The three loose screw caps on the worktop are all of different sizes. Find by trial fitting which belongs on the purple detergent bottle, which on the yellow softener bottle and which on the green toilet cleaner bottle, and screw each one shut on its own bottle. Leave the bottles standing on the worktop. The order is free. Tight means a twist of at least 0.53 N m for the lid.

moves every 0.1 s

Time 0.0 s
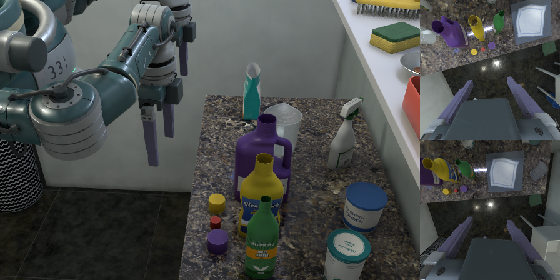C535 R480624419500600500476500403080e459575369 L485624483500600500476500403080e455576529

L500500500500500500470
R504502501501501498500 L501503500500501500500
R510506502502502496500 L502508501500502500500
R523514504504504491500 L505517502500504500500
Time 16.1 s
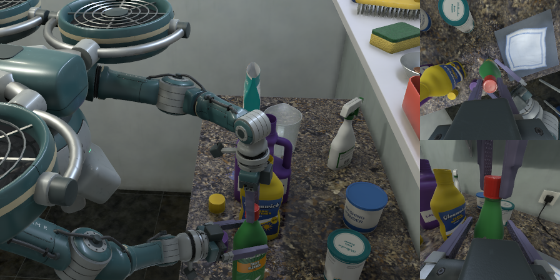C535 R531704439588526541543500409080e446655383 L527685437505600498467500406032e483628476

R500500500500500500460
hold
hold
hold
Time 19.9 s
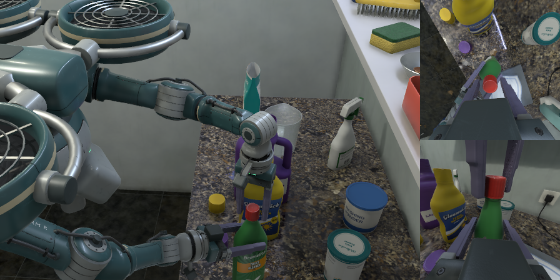C535 R531704439587526541543500410060e446655383 L527685438500600500592500461048e483629472

L501500500500501500460
L501499500500500500460
hold
L500500500500500500460
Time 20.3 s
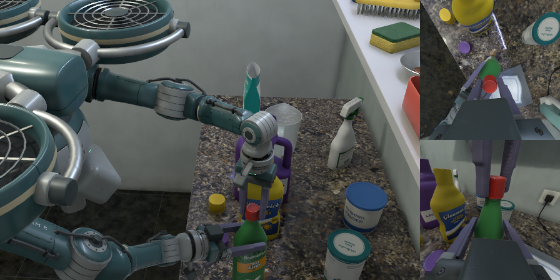C535 R531704439587526541542500409060e446655383 L527685438500600500592500461032e483629471

L500500500500500500466
hold
L500500500
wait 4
L500500500500514500500
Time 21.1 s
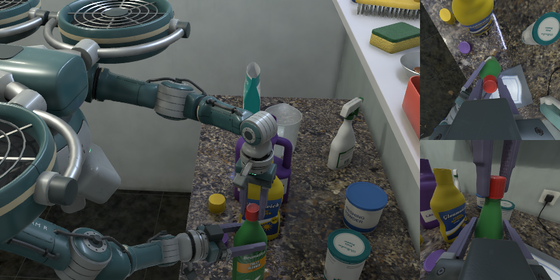C535 R530704439587526541543500410060e446655383 L527685438500600500592500461031e483629472

L500500500500530500500
L500500500500546500500
L500500500500555500500
L500500500500560500500
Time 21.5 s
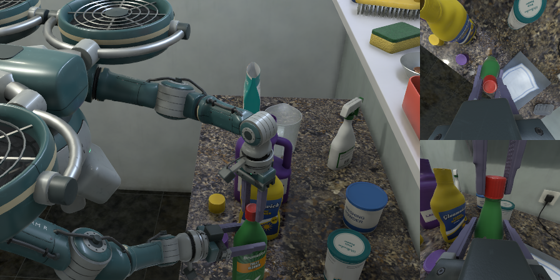C535 R530704439587526541543500410060e446655383 L527685438500600500560500420031e483629472

L500500500500562500500
L500500500500563500500
L500500500500563500500
L501500500500563500500
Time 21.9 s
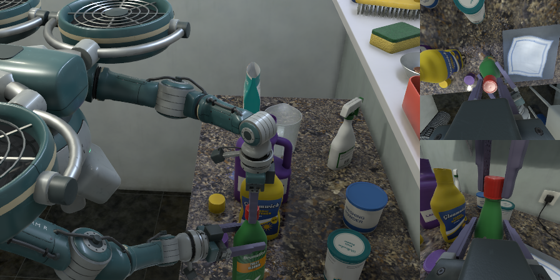C535 R530704439587526541543500410060e446655383 L527686438500600500481500402031e483628472

L501500500500562500500
L500500500500562500500e502495500
L500500500500563500500
L500500500500563500500
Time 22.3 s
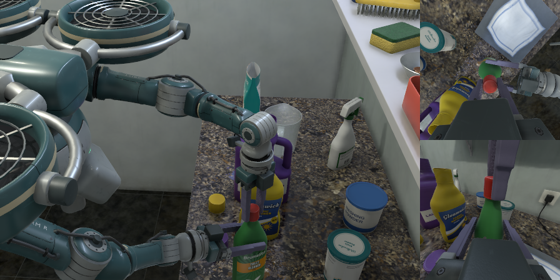C535 R530704439587526541543500410060e447655383 L527686438500600500415500447031e483627473

L500500500500563500500
L500500500500562500500
L500500500500561500500
L500500500500554500500
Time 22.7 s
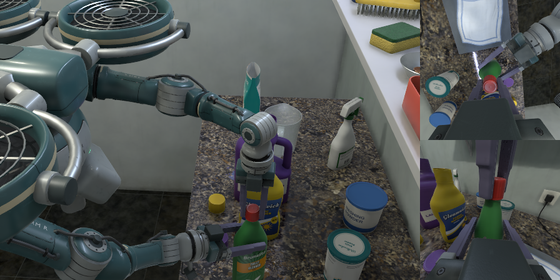C535 R531704439587526541543500410060e447655383 L527686437500600500404500527031e483627472

L500500501500545500500
L500500501500535500500
L500500501500528500500
L500500500500522500500
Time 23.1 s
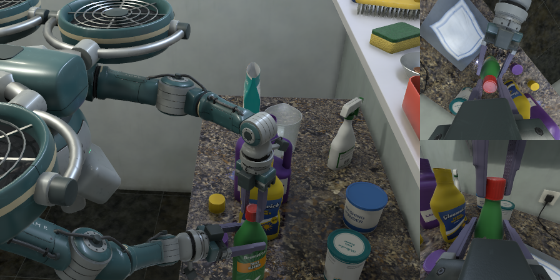C535 R531704439587526541543500410060e447655383 L527686438500600500430500571031e483627473

L501500500500517500500
L501499500500513500500
L500499500501509500500
L500499501501507500500
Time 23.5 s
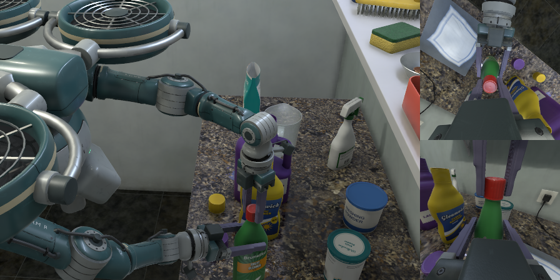C535 R531704439589526538540500408060e446656384 L527686438500600500442500581031e483626472

hold
hold
hold
R498499501500496500520
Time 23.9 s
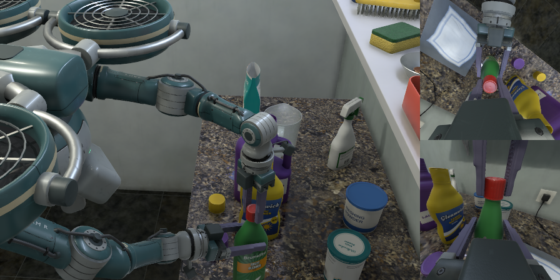C535 R531704439589526538539500408060e446656384 L527686437500600500443500582031e483626472

hold
hold
R499498501
hold
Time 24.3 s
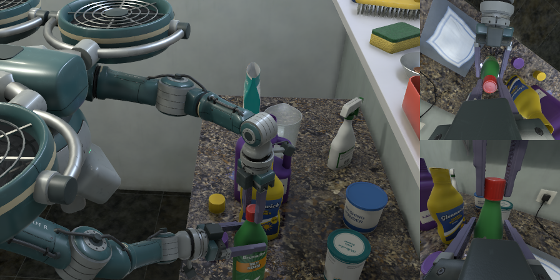C535 R531704439588526539540500408069e446655384 L527686438500600500445500584031e483626472

hold
L500498499
hold
hold
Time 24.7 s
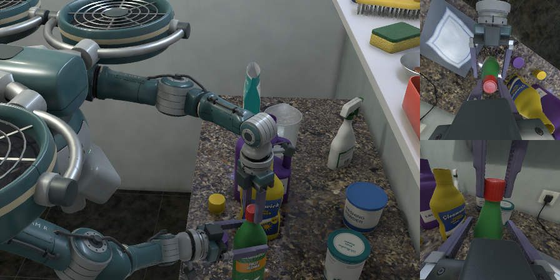C535 R531704439588526541542500409080e447655383 L527686438500600500446500584031e483626472

hold
hold
hold
R498500499
R493500497
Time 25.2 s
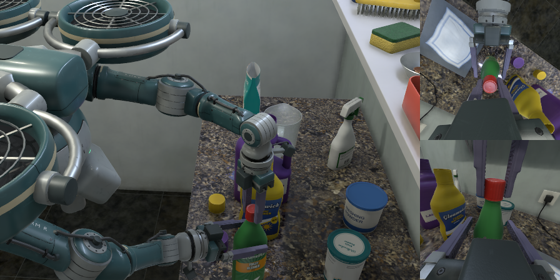C535 R530704439587526541542500409080e447655382 L527686438500600500446500584031e483626472

R485500492 L501498501500501500500
R475500488e497501471 L501498501500503500500
R468500485e495501467 L503498505500507500500
R465500485500500499500e493501468 L507498512500512500500
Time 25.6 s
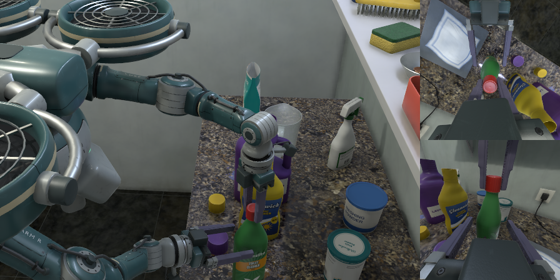C535 R520704435587526541542500409080e445656372 L527686439500600500451500587031e483626472

R467500486 L511498519500516500500
R471500488 L513498523500517500500
R478500491 L513500523500516500500
R486500495 L513503522500514499500
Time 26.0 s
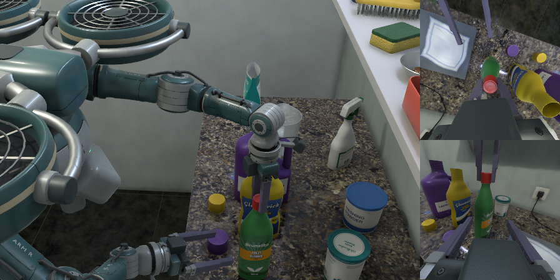C535 R509704430588526541542500409080e442657363 L532686447499600500471500596031e484625474

R494500498 L510506517500510499500
R498500499 L506509511500506499500
L503509504500503500500
L501507501
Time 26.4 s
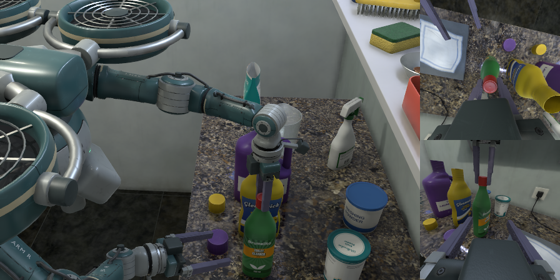C535 R508704430588526541542500409080e441657362 L534690451500600500479500598031e484626474

L501504500
L500501500
hold
hold
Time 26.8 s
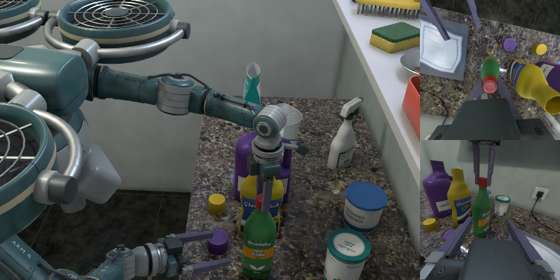C535 R508704430588525541542500409080e441657362 L534690451500600500479500598031e483627474

hold
L500501500500500500539
hold
hold
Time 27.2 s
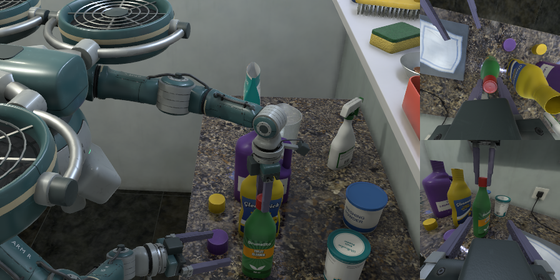C535 R509704430588525541542500409080e441657362 L534690451500600500479500598031e483627474

hold
hold
hold
hold
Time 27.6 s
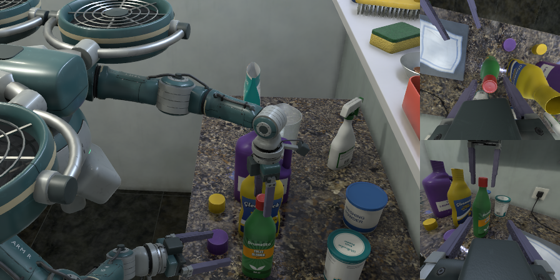C535 R508704430588525541542500409080e441657362 L534690451500600500479500598065e483627474

hold
hold
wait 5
L500498500500497500500
L500494500500493500500
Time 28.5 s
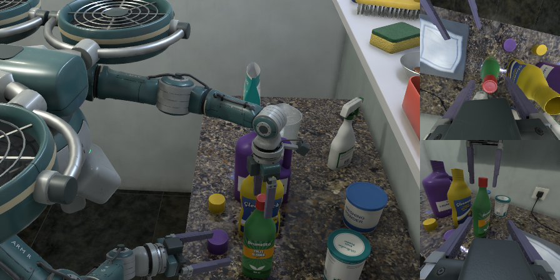C535 R508704430588526541542500409080e441657362 L534690451500600500476500597070e483627474

L500488501500485500500
L499482502500474500500
L496479505500462501500e501490514
L491478510500451501500e500490526
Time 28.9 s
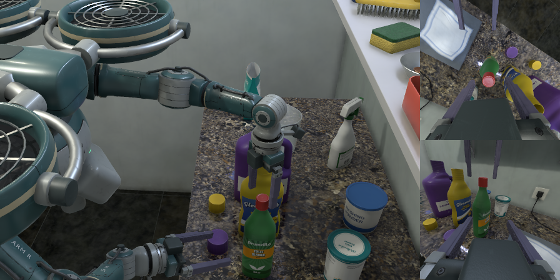C535 R508704430588525541542500409080e441657362 L533683452500600500442500581070e484624477

L485485519500443501500
L479494527499439501500
L475506535498437501500
L472516542498436501500
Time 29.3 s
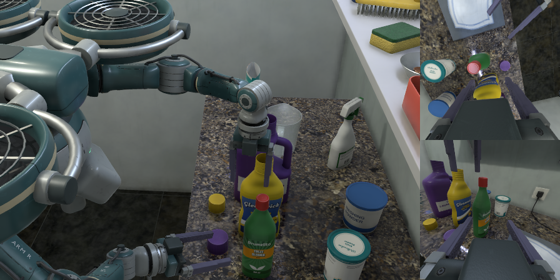C535 R509704430588526541542500409080e441657362 L525682463500600498401501514070e481625494

L471526547499436501500
L472535549499436501500
L475542549499437500500e468510542
L478547549499437500500
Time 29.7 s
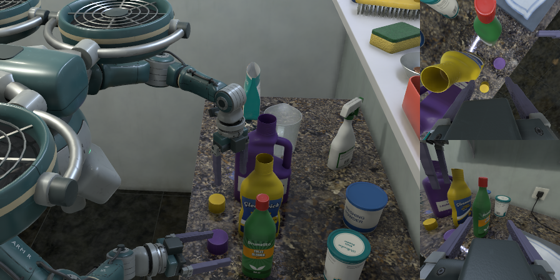C535 R509704430588526541542500409080e441657362 L515696482503600497424500436070e470631514

L481548549499437500500
L485549549499438500500
L489549547500442499500
L492549542500449499500
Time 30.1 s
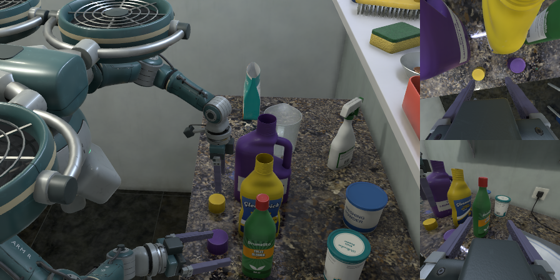C535 R508704430588526541542500409080e441657362 L510715500505600499493500400070e460634522

L494547534500460499500
L497545527500471500500
L498539519501483500500
L499532511501492500500
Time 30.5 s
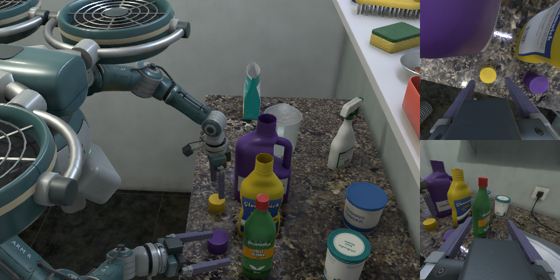C535 R509704430588526541542500409080e441657362 L509731510505600501529500404070e460641519

L500523506
L501515502
L500509501
hold
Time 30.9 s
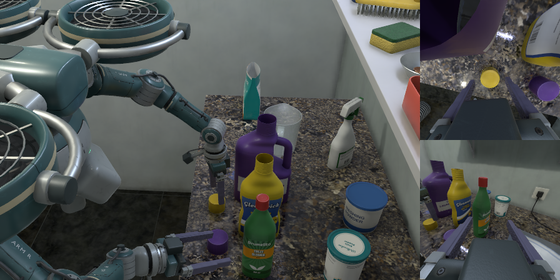C535 R508704430588526541542500409080e441657362 L508737511505600501529500404070e460645516

hold
hold
L500505500
L500511500
L500519499
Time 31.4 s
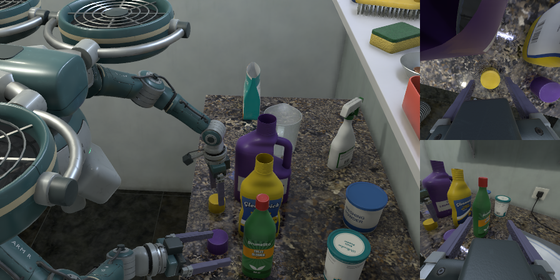C535 R508704430588526541542500409080e441657362 L508739511505600502529500404070e461646515

L501522499
L500523499
L500520500
L500514500
